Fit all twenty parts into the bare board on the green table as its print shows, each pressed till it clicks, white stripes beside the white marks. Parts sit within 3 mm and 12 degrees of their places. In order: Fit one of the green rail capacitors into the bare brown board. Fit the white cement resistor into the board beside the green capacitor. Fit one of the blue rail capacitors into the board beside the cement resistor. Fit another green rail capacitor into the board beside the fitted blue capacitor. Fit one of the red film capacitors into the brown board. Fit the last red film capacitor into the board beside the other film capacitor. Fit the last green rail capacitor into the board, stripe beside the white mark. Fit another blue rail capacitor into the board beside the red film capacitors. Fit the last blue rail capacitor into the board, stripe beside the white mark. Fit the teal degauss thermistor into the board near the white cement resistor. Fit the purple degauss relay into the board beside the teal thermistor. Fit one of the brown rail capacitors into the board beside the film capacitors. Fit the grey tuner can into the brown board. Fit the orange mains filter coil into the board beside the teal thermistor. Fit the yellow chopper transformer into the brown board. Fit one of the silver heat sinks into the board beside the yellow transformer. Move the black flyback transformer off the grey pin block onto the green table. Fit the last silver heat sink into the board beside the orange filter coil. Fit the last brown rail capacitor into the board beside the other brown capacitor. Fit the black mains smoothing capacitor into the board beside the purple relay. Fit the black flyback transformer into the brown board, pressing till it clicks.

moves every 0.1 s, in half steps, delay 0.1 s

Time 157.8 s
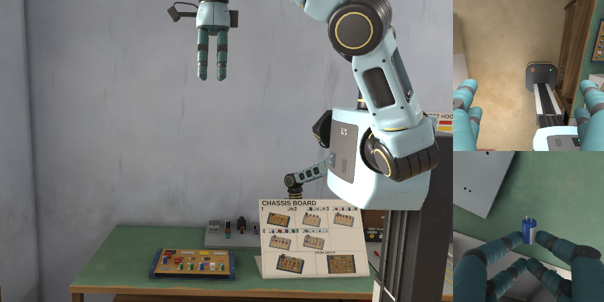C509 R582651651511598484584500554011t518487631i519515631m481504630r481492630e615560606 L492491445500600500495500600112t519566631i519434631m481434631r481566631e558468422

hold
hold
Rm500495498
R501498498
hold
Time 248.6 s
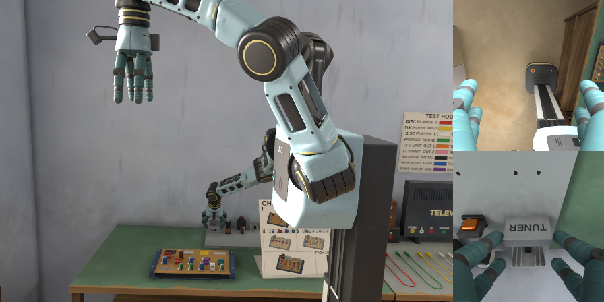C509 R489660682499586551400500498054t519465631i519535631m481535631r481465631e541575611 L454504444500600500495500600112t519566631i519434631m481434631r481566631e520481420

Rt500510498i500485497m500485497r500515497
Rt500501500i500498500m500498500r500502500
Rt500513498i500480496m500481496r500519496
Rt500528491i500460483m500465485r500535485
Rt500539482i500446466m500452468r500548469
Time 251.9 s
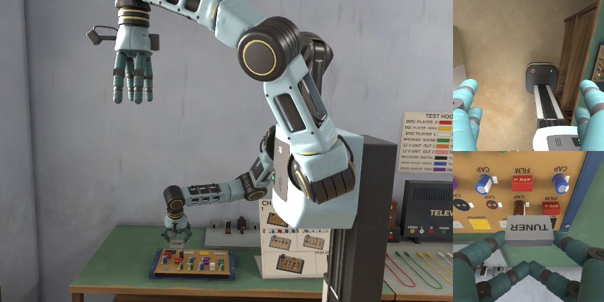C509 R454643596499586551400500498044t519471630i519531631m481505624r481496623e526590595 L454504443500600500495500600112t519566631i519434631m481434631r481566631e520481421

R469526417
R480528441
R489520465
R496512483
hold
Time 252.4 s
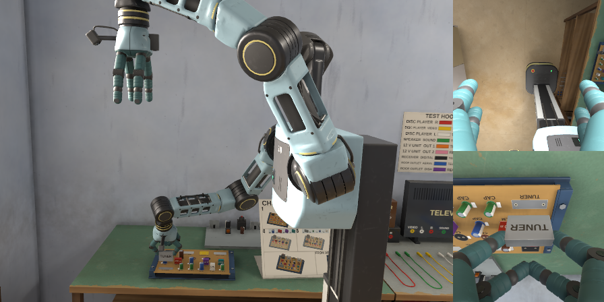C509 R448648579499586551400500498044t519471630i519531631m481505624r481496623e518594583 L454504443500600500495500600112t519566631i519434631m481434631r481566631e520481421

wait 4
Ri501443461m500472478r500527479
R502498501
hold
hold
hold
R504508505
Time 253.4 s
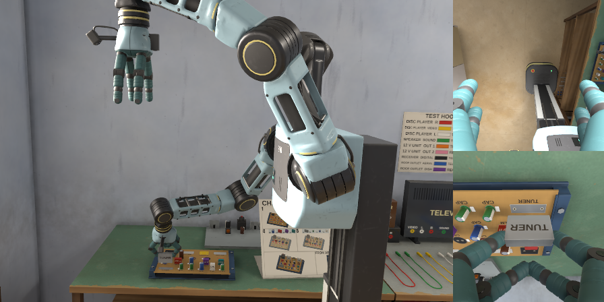C509 R448648579499586551400500498044t519471630i519531631m481505624r481495624e518595583 L454504443500600500495500600112t519566631i519434631m481434631r481566631e520481421

R504520509500498500500
R503528511t499540482i501443461
R503528507i501443461
R503524502i501443461
R503518499i501443461
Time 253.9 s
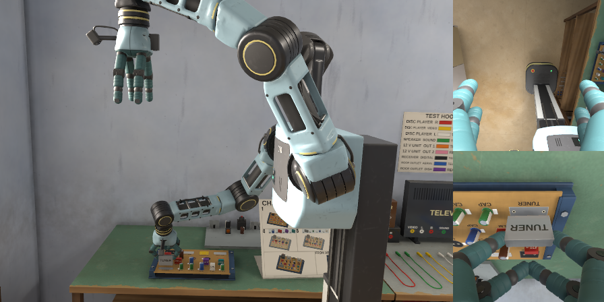C509 R448652580499586551400500497044t518471630i519531631m481505624r481495624e518595583 L454504443500600500495500600112t519566631i519434631m481434631r481566631e520481421

R501514498i501443461
R501510498i501443461
R503510499
R503510502
R503512502
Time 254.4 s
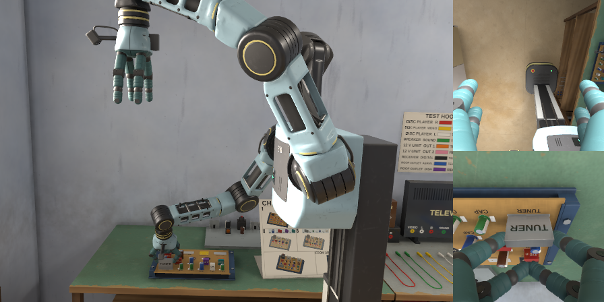C509 R448655580498586551400500497044t518471630i519531631m481505624r481495624e519595582 L454504443500600500495500600112t519566631i519434631m481434631r481566631e520481421

R503514502
R503518502
R502518504
R502518504t501541480i500443462
R502518504
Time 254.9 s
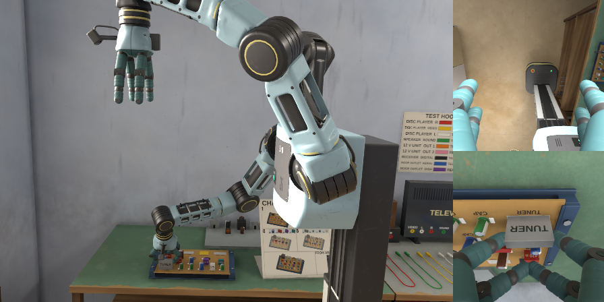C509 R448656580498586551400499497044t518471630i519531631m481505624r481495624e519595582 L454504443500600500495500600112t519566631i519434631m481434631r481566631e520481421

L498500503
hold
hold
R503508502
R503500499t500532488i500452476m500478485r500522485
R503498499t500512498i500482496m500492496r500508496
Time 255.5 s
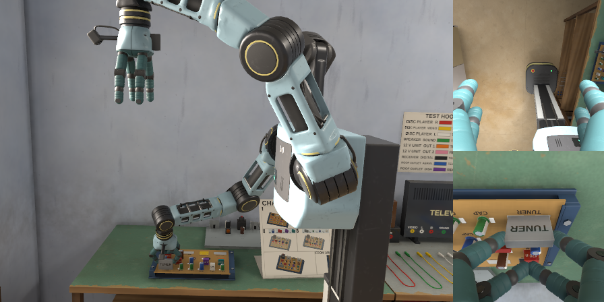C509 R448656580498586550400499497044t518471630i519531631m481505624r481495624e519595582 L454504443500600500495500600112t519566631i519434631m481434631r481566631e519481421

R503496499t500499500i500501500m500501500r500499500
Rt500497500i500503500m500503500r500497500
R503494499t500496500i500505500m500504500r500496500
R503482499t500490501i500510500m500522505r500478505
R505468503m500525506r500475506
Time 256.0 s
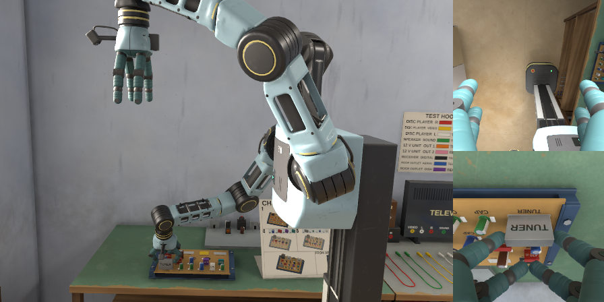C509 R448655580498586551400500497053t518466630i519536631m481509625r481491624e519596582 L454504443500600500495500600112t519566631i519434631m481434631r481566631e520481421

R518462516t500497500i500502500m500523505r500477505
R536464534t500507500i500493500m500504502r500496503
R560474558t500512500i500488500m500497501e551480562
R578484579t500512501i500488500m500496501r500504501
R589494595t500503499i500494499m500495499r500506499
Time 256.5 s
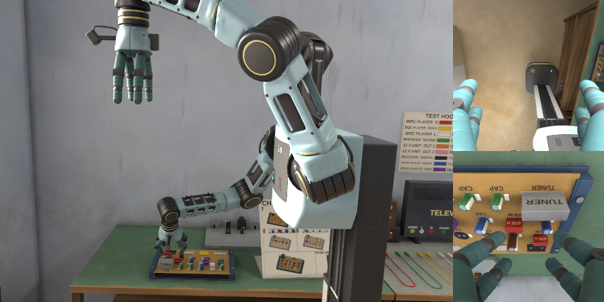C509 R452649585498586551400500497053t518466631i519536631m481529631r481472631e523594588 L454504443500600500495500600112t519566631i519434631m481434631r481566631e520481420

R593500602t500516496i500476493m500475492r500525492
R593504604t500505499i500494499m500494499r500506499
R591506608t500516496i500479493m500481493r500518493
R589508611t500494502i500507503m500512503r500487503
R586508612
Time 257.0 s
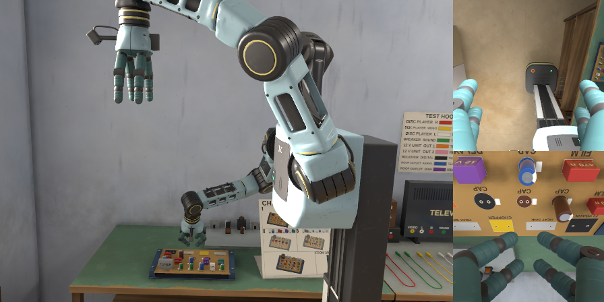C509 R472650608498586551400499497015t518483628i519514627m481511627r481489627e541584605 L454504443500600500495500600112t519566631i519434631m481434631r481566631e520481420

R582508614i500512504
R580508615
R576508617m500503501
R575510619
R572510619
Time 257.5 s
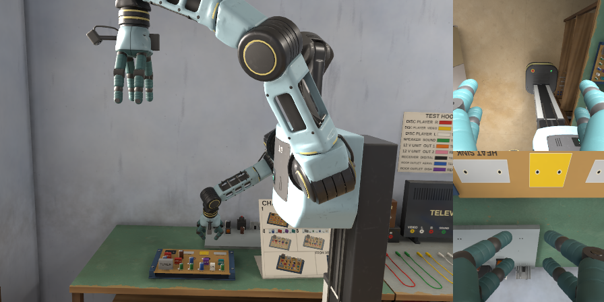C509 R487652632498586550400500497035t518474631i519526631m481525631r481474631e553567615 L454504443500600500495500600112t519566631i519434631m481434631r481566631e520481420

R570510623503502499500
R567510624e544502490
R564510621e536512487
R557510613
R549510600
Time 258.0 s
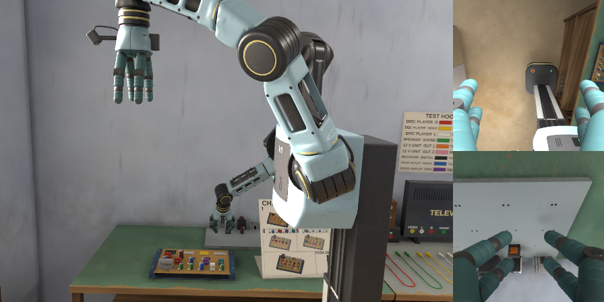C509 R500654657498586551400500498036t518474631i519526631m481526631r481474631e561563615 L454504443500600500495500600112t519566631i519434631m481434631r481566631e520481420

R540506581
R528504562
R519502538
hold
hold
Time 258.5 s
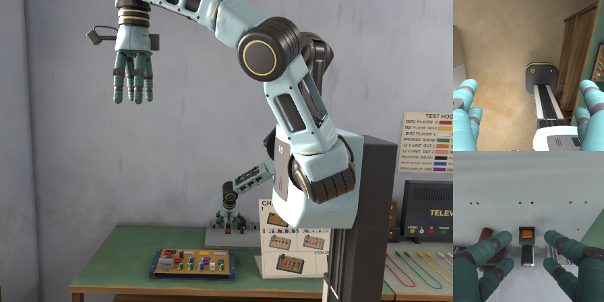C509 R506656672499586551400500498036t518474631i519526631m481526631r481474631e562563615 L454504443500600500495500600112t519566631i519434631m481434631r481566631e520481421

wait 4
R502498497
hold
hold
hold
R502498508
R501500522
R500502538
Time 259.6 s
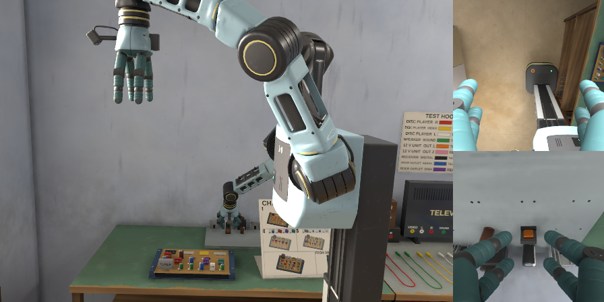C509 R506656672499586551400500498036t518474631i519526631m481526631r481474631e562563615 L454504443500600500495500600112t519566631i519434631m481434631r481566631e520481421

R500506549
R501514548
R502522539
R502526523
R504524509
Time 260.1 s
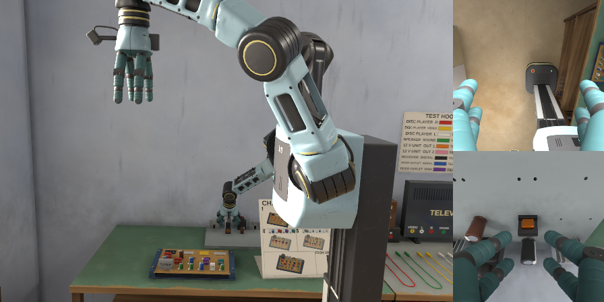C509 R506658681499586551400500498036t518474631i519526631m481526631r481474631e556566615 L454504444500600500495500600112t519566631i519434631m481434631r481566631e520481421

R502516501
hold
hold
Rt500505500i500495500m500495500r500505500
hold
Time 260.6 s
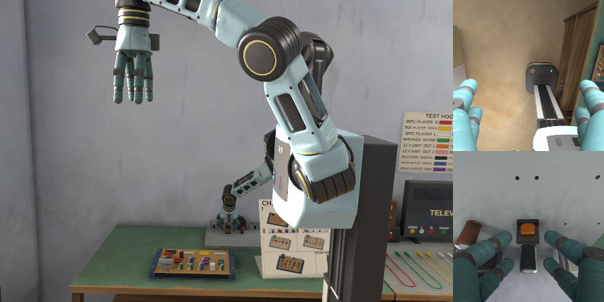C509 R506662682499586551400500498036t518474631i519526631m481526631r481474631e554569614 L454504443500600500495500600112t519566631i519434631m481434631r481566631e520481420

Rt500505500i500494500m500495500
Rt500502500i500499500m500498500
Rt500508498i500487496m500487496r500512497
Rt500502500i500498500m500498500r500503500
Rt500507498i500488496m500489497r500510497
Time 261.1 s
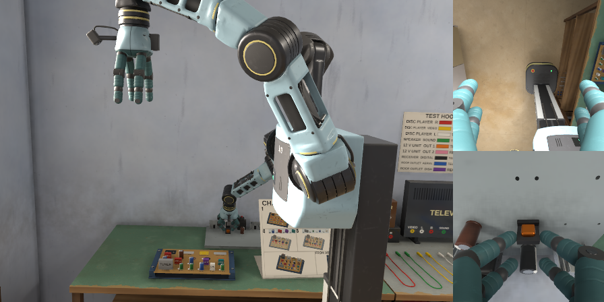C509 R506662682499586551400500498023t518480631i519519631m481519631r481481630e554569614 L454504443500600500495500600112t519566631i519434631m481434631r481566631e520481420

Rt500514495i500479491m500484493r500516493
Rt500519492i500471486m500476488r500523488
Rt500529484i500458472m500468477r500531478
Rt500534479i500453462m500467471r500533472
Rt500535478i500451460m500466470r500534471
